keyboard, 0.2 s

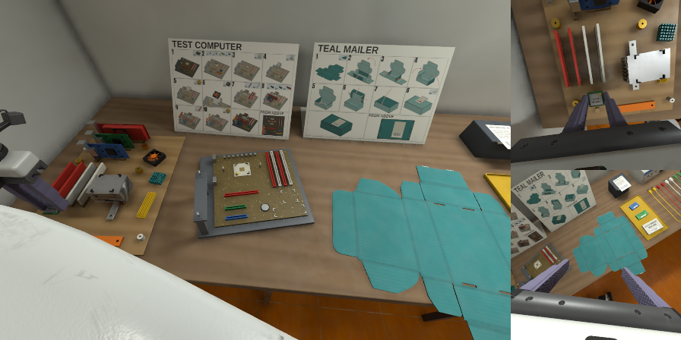R 320 141 110, 15 91 40, 71 19 -68, 128. L -494 460 275, 0 100 1, 100 0 -3, 37. Base. Camera 531, 0 77 64, 100 0 0

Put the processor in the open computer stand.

L> d20 r34 w7 e7 x3
